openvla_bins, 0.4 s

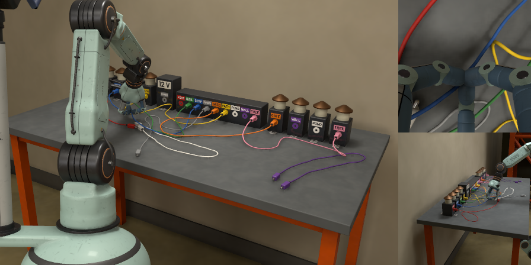R -267 -77 1663, -22 66 72, 60 -49 63, 0, tips 0 -7 133, 4 3 134, -7 6 133. Base. Camera 582, 2 -93 -37

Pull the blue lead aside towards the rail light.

128 123 126 128 128 128 1 128 128 128 128 128 128 128 128 128 128 128 128
